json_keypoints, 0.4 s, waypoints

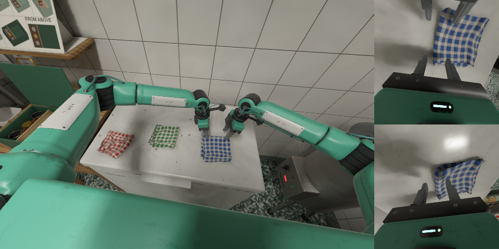R 569 -128 56, -9 25 -96, -99 -8 8, 46. L 563 -28 55, -7 -25 -97, -100 -2 8, 46. Base. Head 9 52. Camera 131 10 655, 61 9 -79, 15 -99 0
{"right": {"points": [580.2, -158.8, 171.0, 601.5, -125.7, 53.0, 536.2, -131.1, 58.0]}, "left": {"points": [571.4, 1.8, 170.7, 530.0, -29.0, 57.4, 595.8, -27.7, 52.3]}, "base": [0.0, 0.0, 0.000], "head": [0.150, 0.901]}

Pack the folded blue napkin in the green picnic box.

{"right": {"points": [575.1, -161.9, 129.7, 596.4, -128.8, 11.7, 531.0, -134.2, 16.7]}, "left": {"points": [569.2, 0.0, 129.5, 527.8, -30.7, 16.3, 593.6, -29.5, 11.1]}, "base": [0.0, -0.1, 0.000]}
